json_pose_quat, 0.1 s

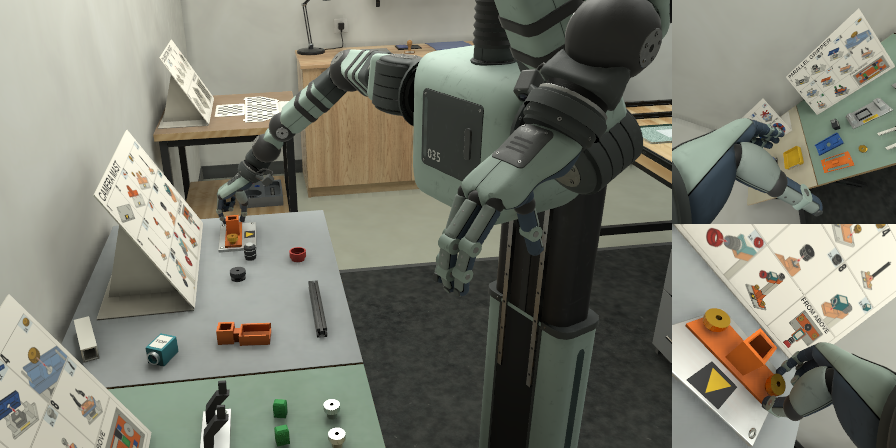R 255 -693 30, 1 0 -100, 93 -38 1, 18, tips 10 17 105, 16 59 105, 5 37 61, -8 35 53. L 397 396 442, 0 0 -100, -100 0 0, 81, tips 13 10 103, 18 -89 104, 3 -89 105, -11 -90 102. Base. Camera 750 774 710, -43 -80 -42, -87 49 -3
{"right": {"position": [0.255, -0.693, 0.030], "rotation": [0.002, 0.829, 0.559, 0.004], "gripper": 0.018, "thumb": [0.010, 0.017, 0.105], "index": [0.016, 0.059, 0.105], "middle": [0.005, 0.037, 0.061], "ring": [-0.008, 0.035, 0.053]}, "left": {"position": [0.397, 0.396, 0.442], "rotation": [0.001, 0.707, -0.707, -0.001], "gripper": 0.081, "thumb": [0.013, 0.010, 0.103], "index": [0.018, -0.089, 0.104], "middle": [0.003, -0.089, 0.105], "ring": [-0.011, -0.090, 0.102]}, "base": [0.000, 0.000, 0.000]}

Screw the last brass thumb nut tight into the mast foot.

{"right": {"gripper": 0.008, "thumb": [-0.002, 0.025, 0.105], "index": [0.028, 0.052, 0.105]}}
